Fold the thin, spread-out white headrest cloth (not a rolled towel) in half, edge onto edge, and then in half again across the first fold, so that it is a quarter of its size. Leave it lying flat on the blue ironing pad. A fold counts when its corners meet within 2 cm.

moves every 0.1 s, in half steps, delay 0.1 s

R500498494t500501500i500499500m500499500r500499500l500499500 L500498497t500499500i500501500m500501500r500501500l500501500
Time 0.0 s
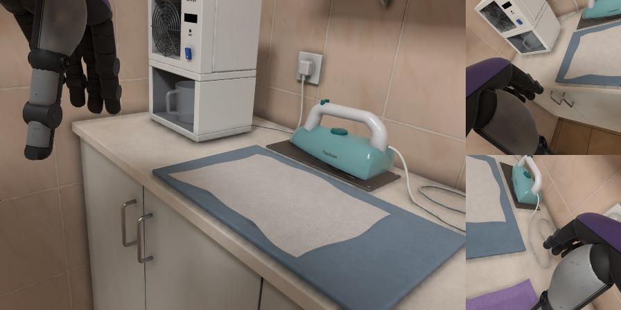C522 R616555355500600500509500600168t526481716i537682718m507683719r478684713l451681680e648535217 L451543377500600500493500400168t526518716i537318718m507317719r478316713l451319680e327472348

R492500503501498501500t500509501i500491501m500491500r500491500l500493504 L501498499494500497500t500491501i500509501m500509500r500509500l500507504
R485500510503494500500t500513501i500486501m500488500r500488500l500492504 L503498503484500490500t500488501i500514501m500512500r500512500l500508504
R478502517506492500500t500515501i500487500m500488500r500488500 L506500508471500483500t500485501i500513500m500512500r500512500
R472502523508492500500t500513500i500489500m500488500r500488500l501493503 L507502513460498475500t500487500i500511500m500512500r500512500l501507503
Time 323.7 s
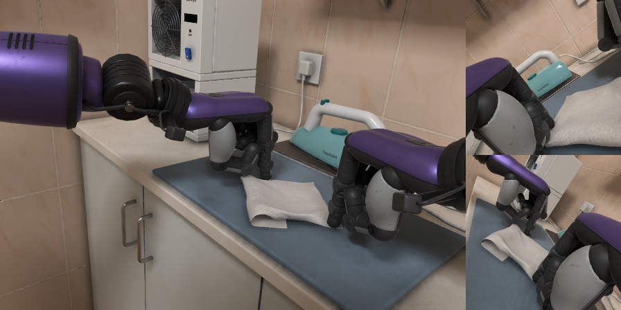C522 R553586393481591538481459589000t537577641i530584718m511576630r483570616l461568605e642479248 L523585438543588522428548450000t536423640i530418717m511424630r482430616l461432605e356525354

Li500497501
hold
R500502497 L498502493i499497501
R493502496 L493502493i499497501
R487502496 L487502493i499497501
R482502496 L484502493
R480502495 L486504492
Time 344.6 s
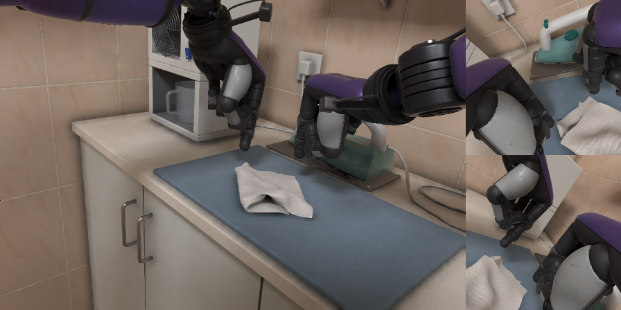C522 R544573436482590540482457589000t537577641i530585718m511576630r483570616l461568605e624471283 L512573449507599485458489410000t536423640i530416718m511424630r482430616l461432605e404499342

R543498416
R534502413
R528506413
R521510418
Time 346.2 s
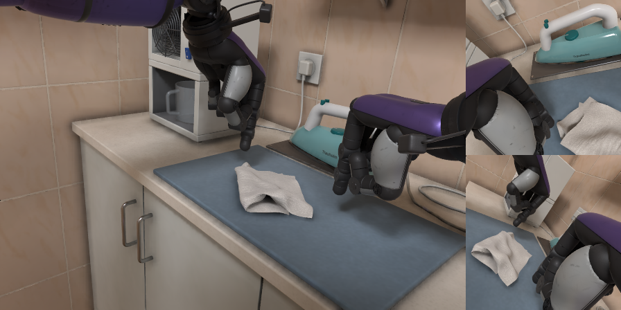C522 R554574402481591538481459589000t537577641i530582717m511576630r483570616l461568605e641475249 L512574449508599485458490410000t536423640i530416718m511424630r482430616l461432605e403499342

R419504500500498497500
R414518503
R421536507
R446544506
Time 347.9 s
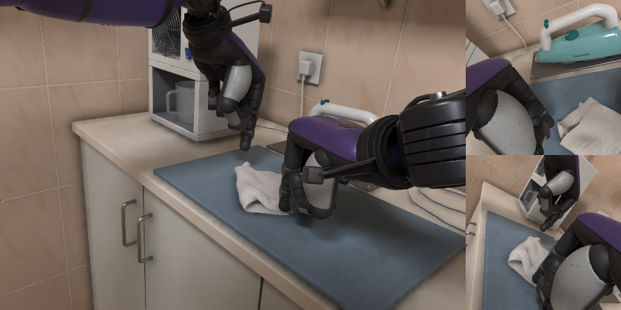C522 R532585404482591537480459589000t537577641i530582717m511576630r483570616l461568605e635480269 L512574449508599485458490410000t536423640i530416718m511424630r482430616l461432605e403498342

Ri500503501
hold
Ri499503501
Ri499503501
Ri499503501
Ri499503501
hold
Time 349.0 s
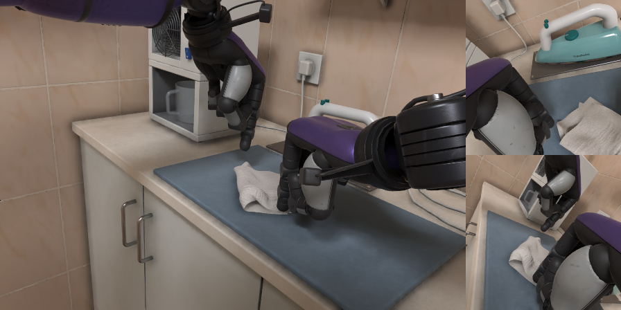C522 R532586404482591538480459589000t537577641i530585718m511576630r483570616l461568605e635481270 L512573449508599485458490410000t536423640i530416718m511424630r482430616l461432605e403498342

R487500499
R487500499i500499500
R489500497
R489500497
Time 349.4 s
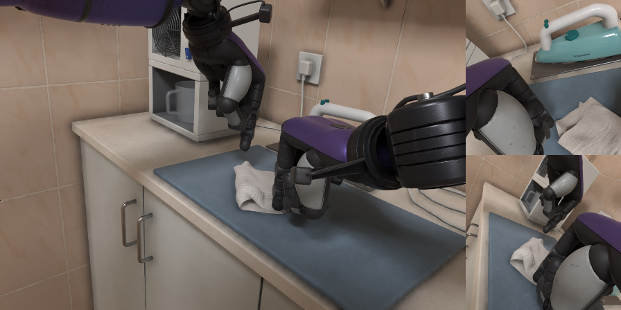C522 R529586404482591538480459589000t537577641i530585718m511576630r483570616l461568605e634480271 L512574449508599485458490410000t536423640i530416718m511424630r482430616l461432605e403498342

R489500497i500499500
R489500497i500499500
R491500497
Ri500499500
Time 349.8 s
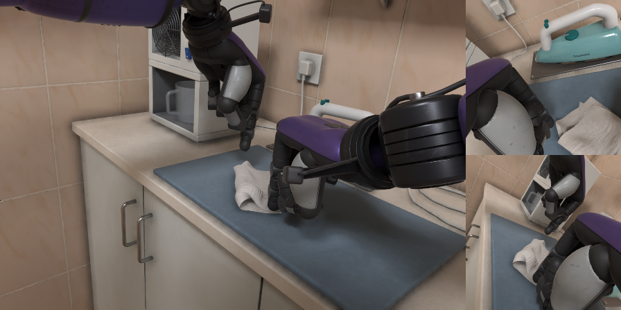C522 R527586404482591538480459589000t537577641i530584718m511576630r483570616l461568605e633480273 L512574449508599485458490410000t536423640i530416718m511424630r482430616l461432605e403498342

hold
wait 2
R500502497
R500498497
R500484497
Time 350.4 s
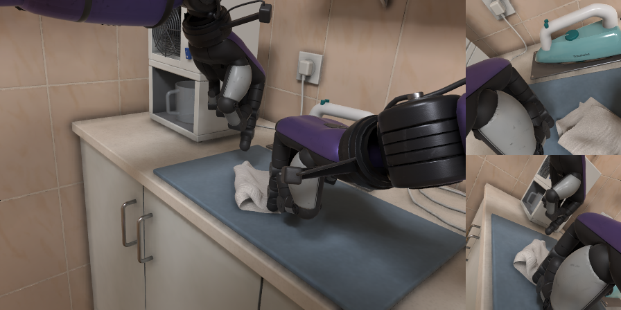C522 R527586404482591538480459589000t537577641i530583718m511576630r483570616l461568605e633480273 L512573449508599485458490410000t536423640i530416718m511424630r482430616l461432605e403498342

R501470496500500503500
R510452493
R524442490
R542446491
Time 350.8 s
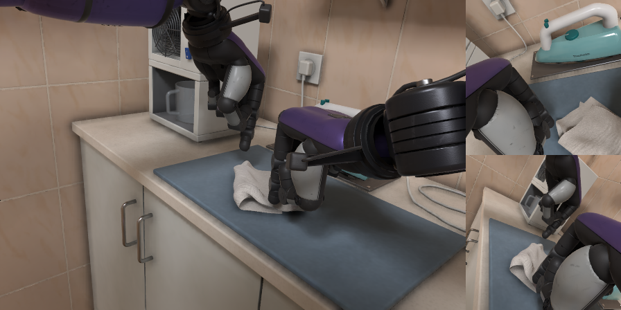C522 R528580403481591538480459589000t537577641i530582717m511576630r483570616l461568605e634478270 L512574449508599485458490410000t536423640i530416718m511424630r482430616l461432605e403499342

R558460492
R559476493
R547488495
R525494497499502499500
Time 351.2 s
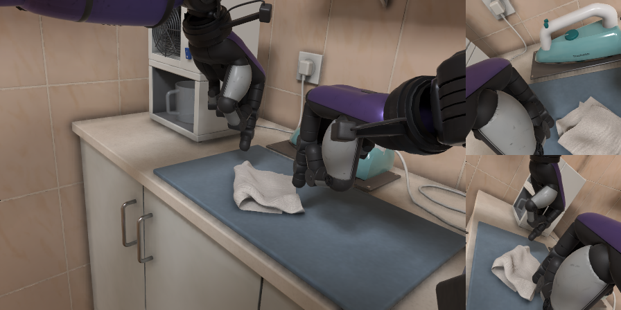C522 R538571402480590538480458589000t537577641i530582717m511576630r483570616l461568605e638474258 L512574449507599485458489410000t536423640i530416718m511424630r482430616l461432605e403499342

R510496498
hold
hold
hold
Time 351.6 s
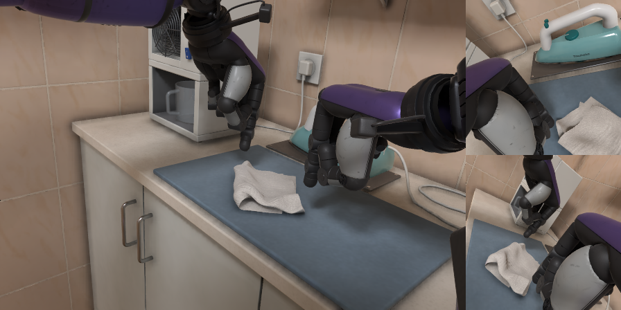C522 R542571402481591538481459589000t537577641i530582717m511576630r483570616l461568605e638473256 L512574449508599485458490410000t536423640i530416718m511424630r482430616l461432605e403498342

hold
R499496496 L496496490507504496500
R499498496 L496494490510508493500
R496498496 L491492492513512490500
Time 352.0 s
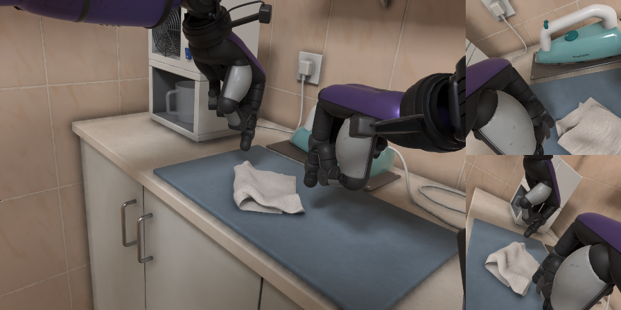C522 R542571401481591538481459589000t537577641i530582717m511576630r483570616l461568605e638473256 L512574449508599487457492410000t536423640i530416718m511424630r482430616l461432605e399498344

R496498493 L493492493517518486500
R496498493 L496496490518522484500
R494498494 L494494489518522484500e435548521
R493500496 L494494489518522484500
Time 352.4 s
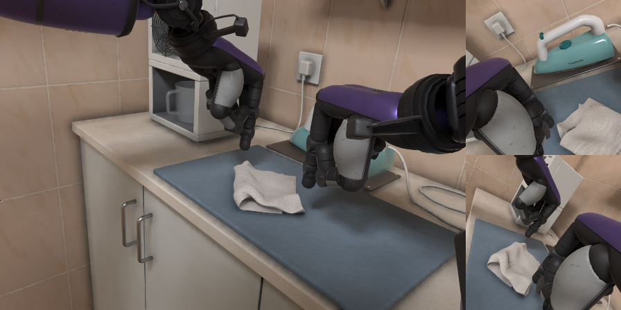C522 R540571401481591538481459589000t537577641i530582717m511576630r483570616l461568605e638473256 L511573449515599499446507416000t536423640i530416718m511424630r482430616l461432605e380497351

R491502494 L494494489518522484500
R490502493 L494496489517522483500
R487504493 L494498486517522483500
R483506492 L494500483518522484500
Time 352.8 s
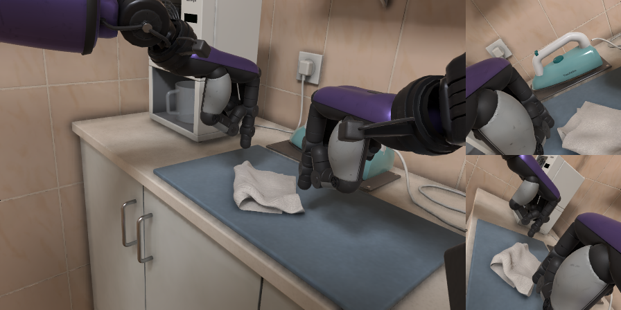C522 R539572400481591538481459589000t537577641i530582717m511576630r483570616l461568605e638474257 L512572448526596512435527429000t536423640i530416718m511424630r482430616l461432605e363501354

R480508492 L494498477518522484500
R470516491 L497498463514518486500
R456526491 L499500443511514489500
R456534494 L503504422507510493500
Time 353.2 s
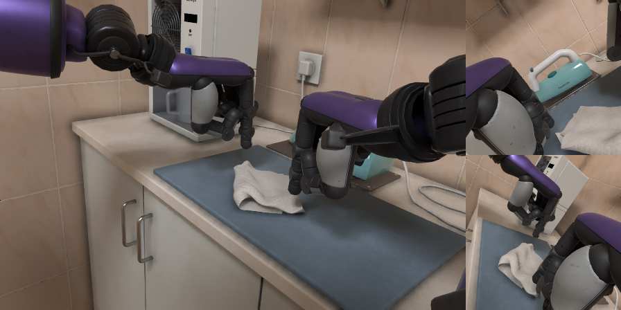C522 R534574399481591537481459589000t537577641i530582717m511576630r483570616l461568605e637475261 L512571444539590521429544445000t536423640i530416718m511424630r482430616l461432605e350509355

R463536498 L506506408
R475530500 L506510405497504500500
R487524504 L507514412
R496514507 L503516431
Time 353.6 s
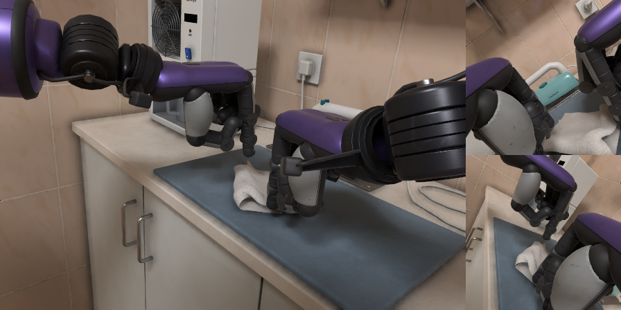C522 R526582399482591537481460589000t537577641i530582717m511576630r483570616l461568605e634479270 L512570428544586524429550450000t536423640i530416718m511424630r482430616l461432605e340519355

R503508506 L505516449
R506502503 L504512467
hold
L498502493
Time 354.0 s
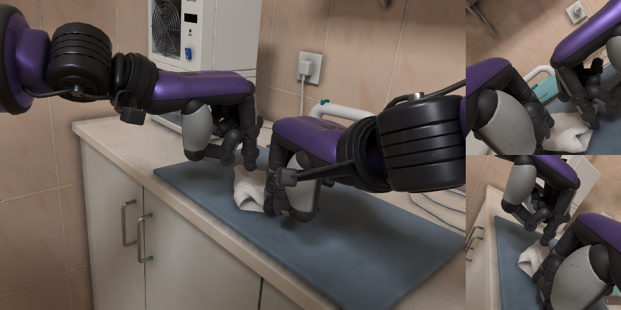C522 R525585400481591537481459589000t537577641i530582717m511576630r483570616l461568605e634481272 L513572418544587523429549450000t536423640i530416718m511424630r482430616l461432605e338524354

hold
hold
hold
hold
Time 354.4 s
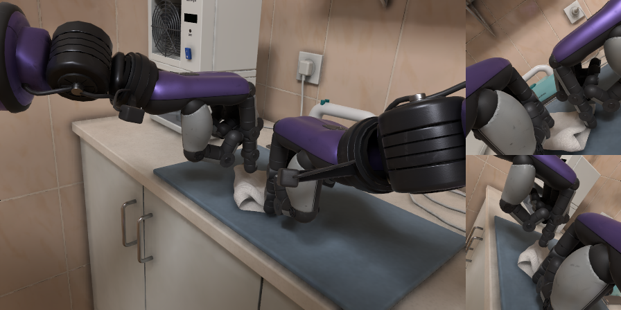C522 R525585400481591538481459589000t537577641i530582717m511576630r483570616l461568605e634481272 L513573417543587522428548450000t536423640i530416718m511424630r482430616l461432605e338523354

R500500497
R500502497
R500502497
R499502499
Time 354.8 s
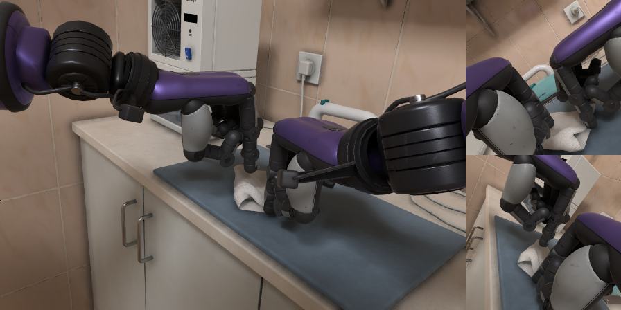C522 R525585400481591538481459589000t537577641i530582717m511576630r483570616l461568605e634482272 L513573417543587522428548450000t536423640i530416718m511424630r482430616l461432605e338523354

hold
hold
R501498499
hold
hold
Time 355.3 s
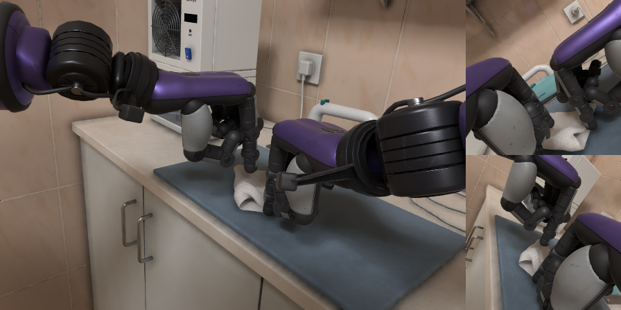C522 R525586401481591538481459589000t537577641i530582717m511576630r483570616l461568605e634482272 L513573417543587522428548450000t536423640i530416718m511424630r482430616l461432605e338523354

hold
R500494503 L507516467499500501500
R500492508e478482531 L512530442
R500492506 L511524452500498503500
hold
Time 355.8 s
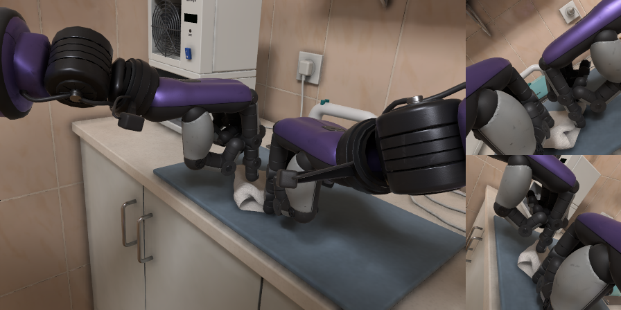C522 R525585402481591538481459589000t537577641i530582717m511576630r483570616l461568605e633480273 L514576411543588521428547450000t536423640i530416718m511424630r482430616l461432605e338526354

hold
hold
hold
hold
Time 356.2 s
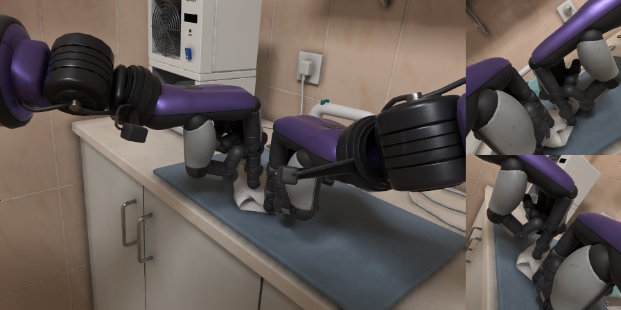C522 R525585402481591538481459589000t537577641i530582717m511576630r483570616l461568605e633479273 L514577410542588522428547449000t536423640i530416718m511424630r482430616l461432605e339528354

R500500497
hold
hold
hold
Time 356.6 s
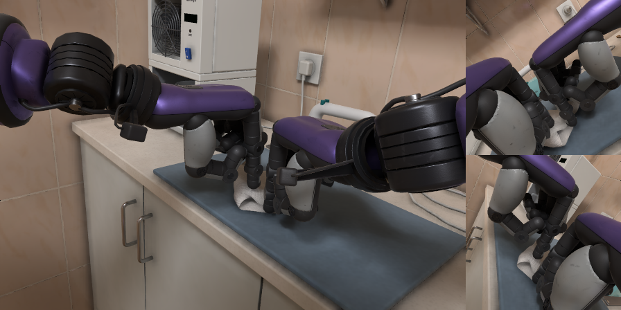C522 R525585402481591538481459589000t537577641i530582717m511576630r483570616l461568605e633479273 L514577410542588521427547449000t536423640i530416718m511424630r482430616l461432605e338527354

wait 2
R500500497
R500502497
hold
R501500499
Ri500503501
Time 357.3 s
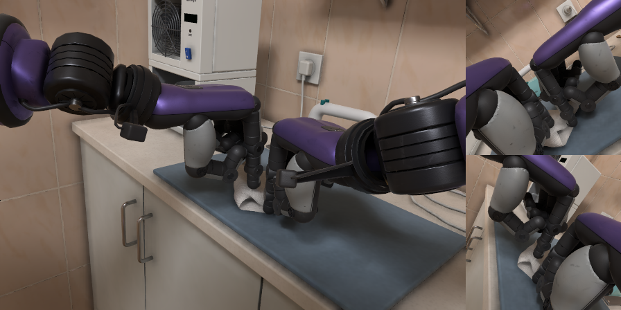C522 R525586402481591538481459589000t537577641i530582717m511576630r483570616l461568605e633480273 L514577410542588521427547449000t536423640i530416718m511424630r482430616l461432605e338527354

hold
R500502497i499504501
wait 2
Ri499505502
hold
Ri499505502
R500502500
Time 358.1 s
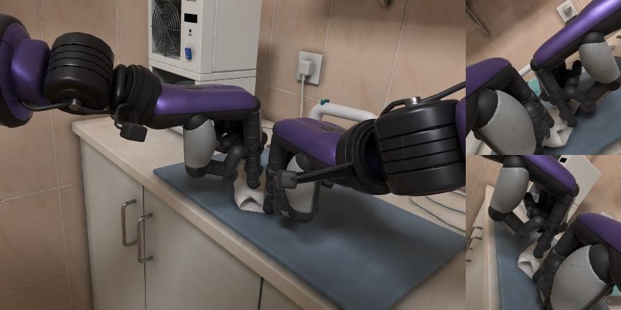C522 R525586402481591538481459589000t537577641i530583718m511576630r483570616l461568605e633480273 L514577410542588521427547449000t536423640i530416718m511424630r482430616l461432605e338527354

hold
L501502496
L503510494
L503518494499502499500
L501528493
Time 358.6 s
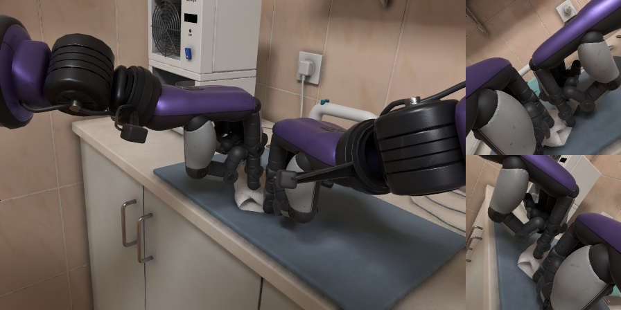C522 R525586402481591538481459589000t537577641i530584718m511576630r483570616l461568605e633480273 L515578409542588521427546449000t536423640i530416718m511424630r482430616l461432605e339528354

L497530494
L497524494
L499514496
hold
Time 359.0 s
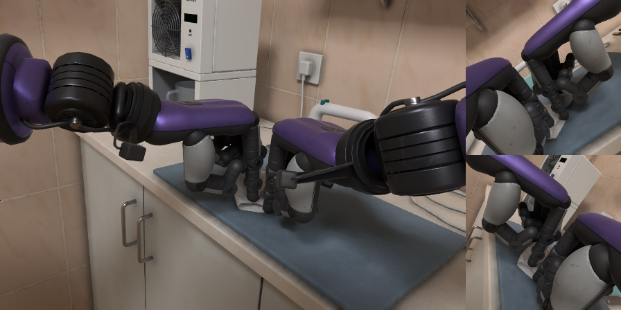C522 R525586402481591538481459589000t537577641i530584718m511576630r483570616l461568605e633480273 L515584409543588520427547450000t536423640i530416718m511424630r482430616l461432605e338532353

Ri499502501
hold
Li499501499
Li499502499
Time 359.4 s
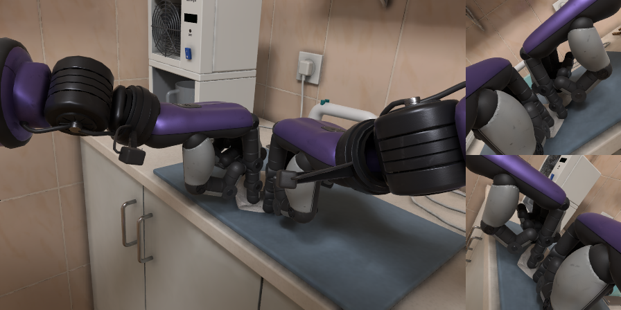C522 R525586402481591538481459589000t537577641i530585718m511576630r483570616l461568605e633480273 L515584408543588520427547450000t536423640i530415718m511424630r482430616l461432605e338533353

Ri500500501
R501504499 L499502499i500504499
R501502499 Li500503499
hold
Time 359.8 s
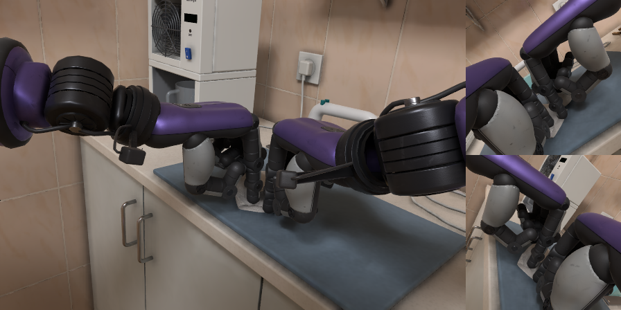C522 R525586402481591538481459589000t537577641i530585718m511576630r483570616l461568605e633480273 L515584408543588520427547450000t536423640i530415718m511424630r482430616l461432605e338533353

Ri500499500
L500502497
R501504499 Li499499500
Li499498500
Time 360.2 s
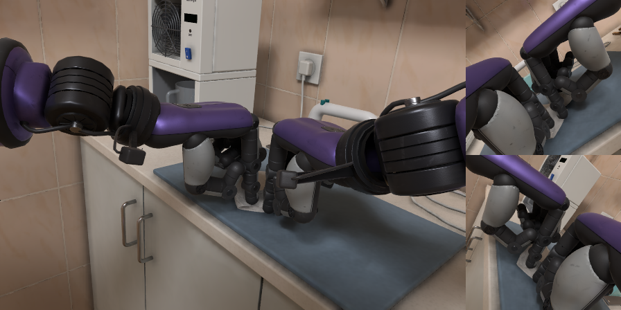C522 R525586402481591538481459589000t537577641i530584718m511576630r483570616l461568605e633480273 L515585409543588520427547450000t536423640i530419717m511424630r482430616l461432605e338533353

hold
Li499497501
L497502497i499496501
L494502497
L490502496
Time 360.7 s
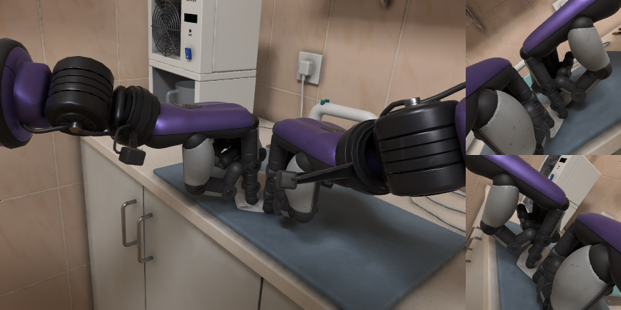C522 R525586402481591538481459589000t537577641i530583718m511576630r483570616l461568605e633480273 L514585409543588520427547450000t536423641i530418717m511424630r482430616l461432605e338533353

L490502496i499496501
L489502497i499495501
L487502496
Ri499501500 L487504496i499496501
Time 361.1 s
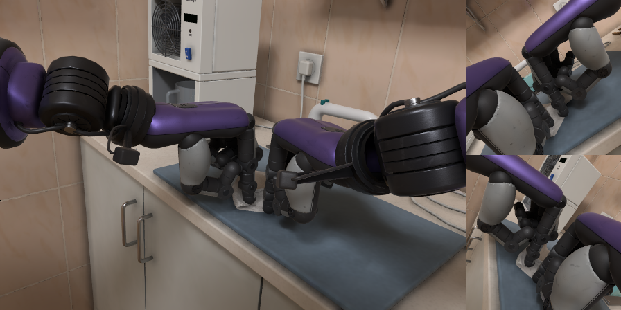C522 R525586402481591538481459589000t537577641i530583718m511576630r483570616l461568605e633480273 L513584408543588520428547450000t536423640i530416718m511424630r482430616l461432605e337533353

L487506499i499495501
L489506497
Ri499503501 L491500494
L490498496
